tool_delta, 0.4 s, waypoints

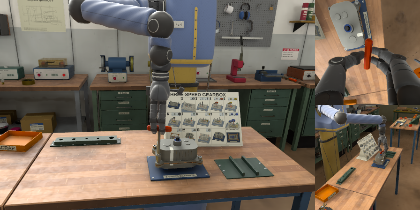R 15 346 804, 1 100 -5, -14 -5 -99, 12, tips 0 -17 176, 15 17 178, -15 17 178. Base. Camera 552, 1 31 95, 100 -2 0

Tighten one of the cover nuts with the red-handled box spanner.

R500499496500502445488t500525488i500480492m500479491 B500500500
